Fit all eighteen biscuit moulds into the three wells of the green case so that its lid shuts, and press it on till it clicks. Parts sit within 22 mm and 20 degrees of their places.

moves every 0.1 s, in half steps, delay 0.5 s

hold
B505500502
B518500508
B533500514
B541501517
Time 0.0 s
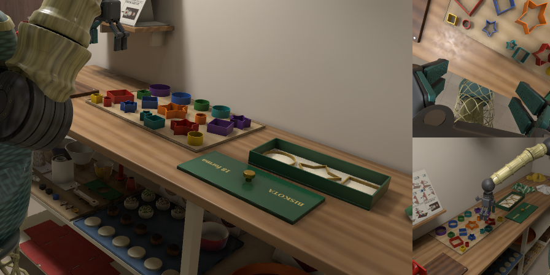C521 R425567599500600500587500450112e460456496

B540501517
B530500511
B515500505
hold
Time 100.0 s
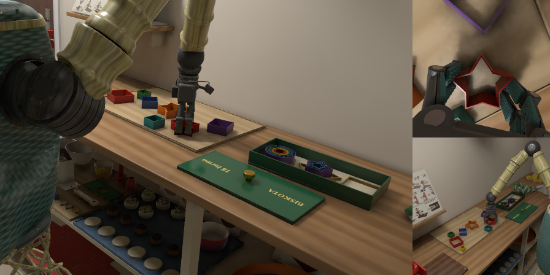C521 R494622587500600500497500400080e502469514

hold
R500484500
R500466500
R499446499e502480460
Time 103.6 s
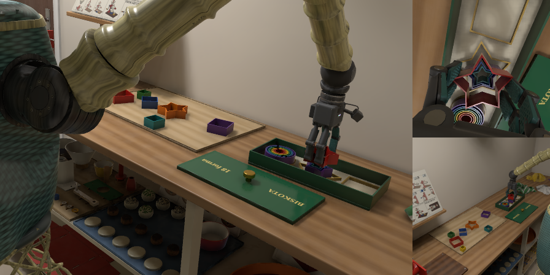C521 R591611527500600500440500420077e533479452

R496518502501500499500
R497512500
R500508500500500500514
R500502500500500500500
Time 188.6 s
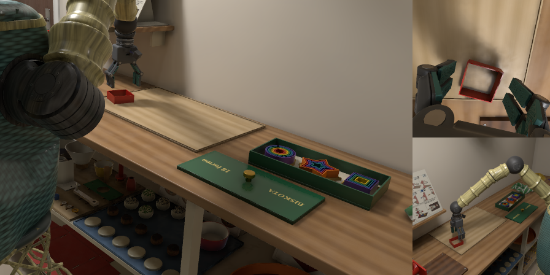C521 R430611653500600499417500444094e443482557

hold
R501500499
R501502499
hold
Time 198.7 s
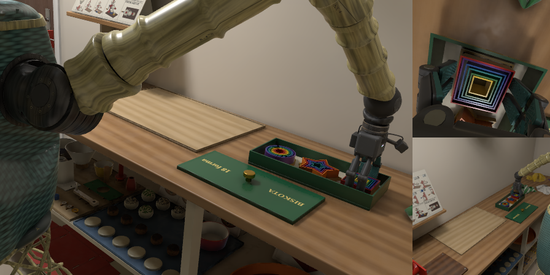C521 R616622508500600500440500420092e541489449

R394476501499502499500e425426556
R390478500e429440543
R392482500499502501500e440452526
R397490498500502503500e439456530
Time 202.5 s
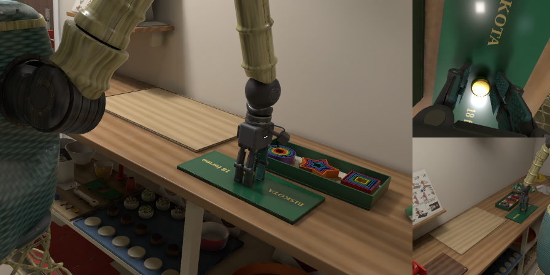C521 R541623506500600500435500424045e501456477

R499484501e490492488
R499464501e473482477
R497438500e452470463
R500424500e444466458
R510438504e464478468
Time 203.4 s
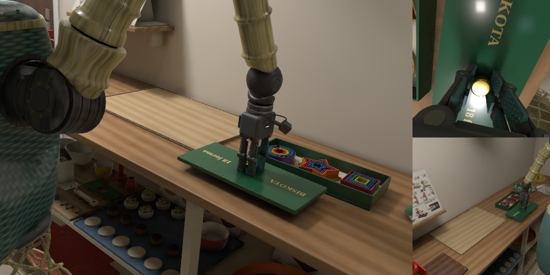C521 R541612506500600501436500423029e493450470

R584490536e550526511
R596500541500498500500e557534518
R597500540501496499500e559536520
R594502537500496497500e559538520
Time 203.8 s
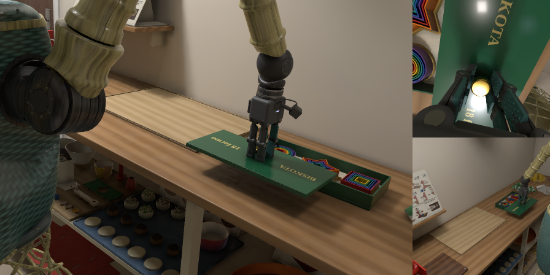C521 R548605509500600500436500423029e492449468

R589506537
R583516535501498499500
R570524528501498499500
R549520519
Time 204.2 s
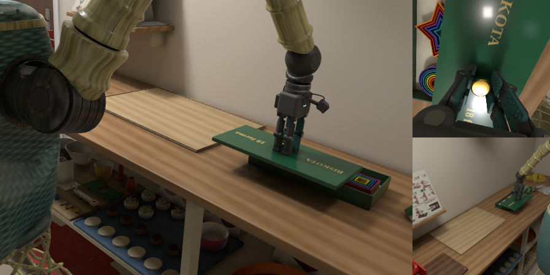C521 R567603517499600500437499422029e501454470

R529510513
R512502508
hold
hold
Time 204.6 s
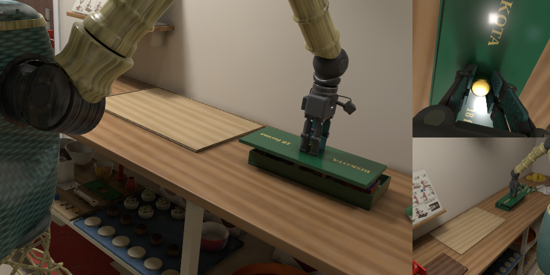C521 R586606524499600500439499421029e514463474

hold
hold
hold
R497496500
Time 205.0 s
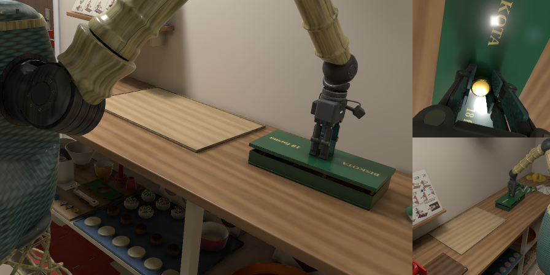C521 R592609527500600500439500421029e519468478

hold
R497496500
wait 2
R497506500
R497514500
R500514500
R500508500
R499506501
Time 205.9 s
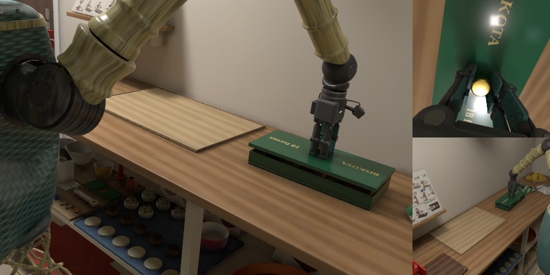C521 R591609527500600500439500421029e519468478

R497506500
R497508500
R497508500
R500506500
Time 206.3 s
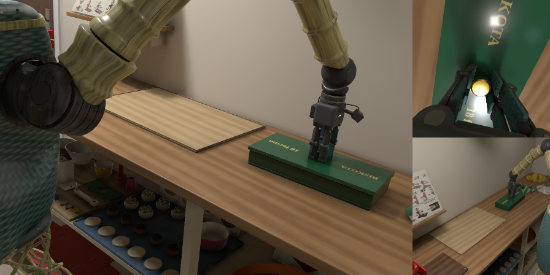C521 R591611527500600500439500421029e520469478

hold
R497500500
hold
hold
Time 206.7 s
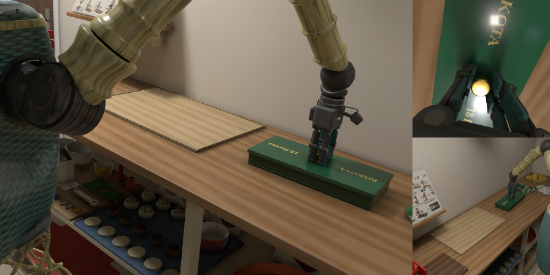C521 R591613527500600500439500420029e521470479

R497506500
R497514500
R497522500e513512498
R499528499e516516501
R499528499
R499526499
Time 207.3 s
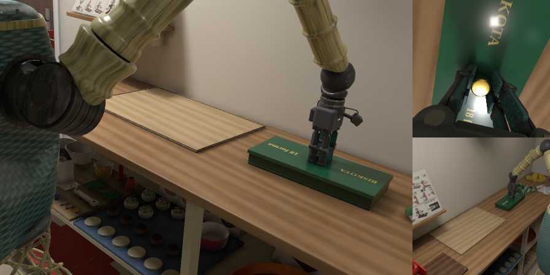C521 R591614527500600500439500421029e521470479

R499518499
R499506499
R499498499
R497490500
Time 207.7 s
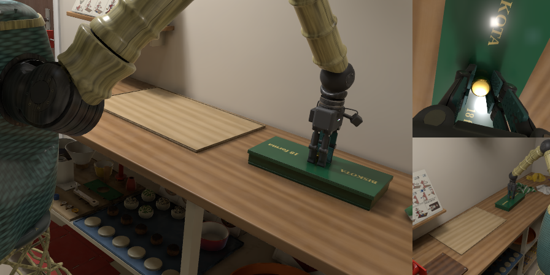C521 R591614527501600500439501421029e522471479

R497488500
hold
hold
R497492500
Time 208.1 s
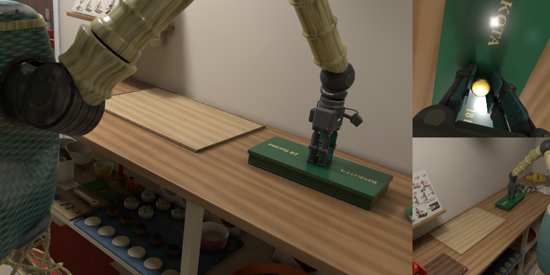C521 R591614527500600500439500421029e521471479

R497496500500500500525
hold
hold
hold
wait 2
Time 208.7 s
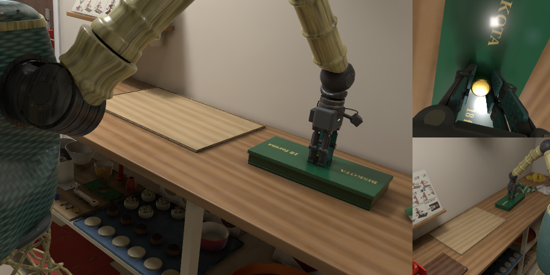C521 R591614527500600500439500421029e521470479

hold
hold
R500498500
R500476500
R497448497
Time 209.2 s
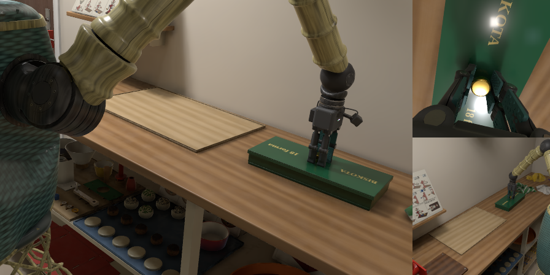C521 R591614527500600500439500421037e521470479

R490422490e465464467
R480412481
R469414465
R461420454
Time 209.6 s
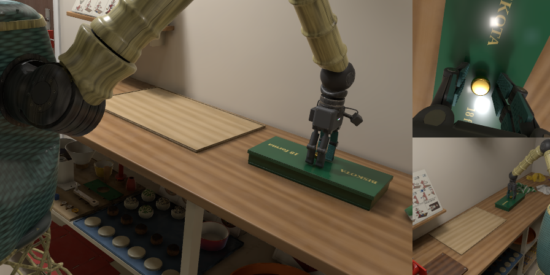C521 R591613527500600500439500421054e521470479

R455436446e430454469
R453452445e425456495
R462470456e437466514
R474484472499498501500e455478524
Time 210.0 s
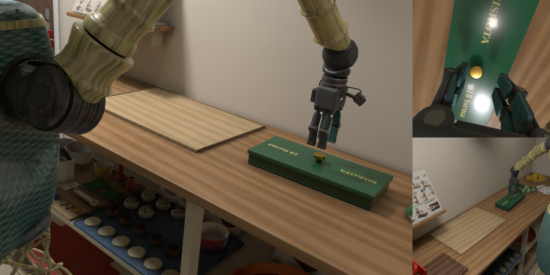C521 R589597524501600500439501421054e514463473

R487494485e476490519
hold
hold
hold
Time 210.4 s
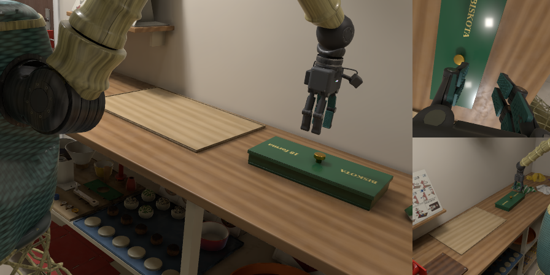C521 R579584512501600501439501421054e496451467

hold
hold
hold
hold
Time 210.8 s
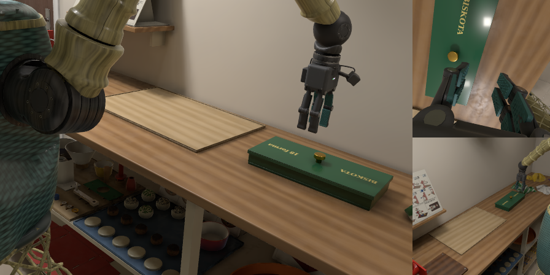C521 R577583510500600500440500420054e492450469

hold
hold
hold
hold
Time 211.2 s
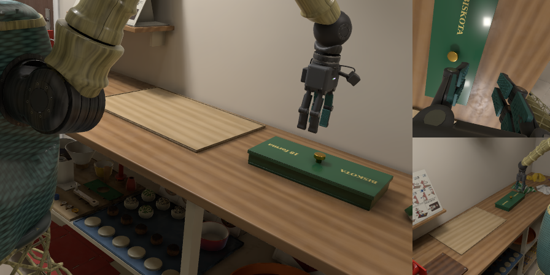C521 R577583510500600500440500420054e493450469

hold
hold
hold
hold
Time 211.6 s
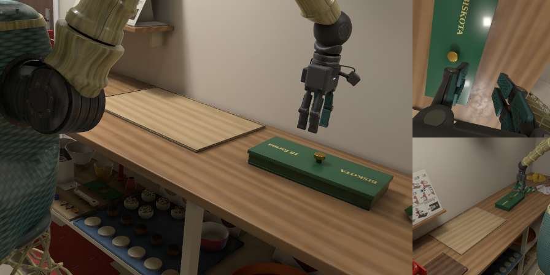C521 R577583510500600500440500420054e493450470

done
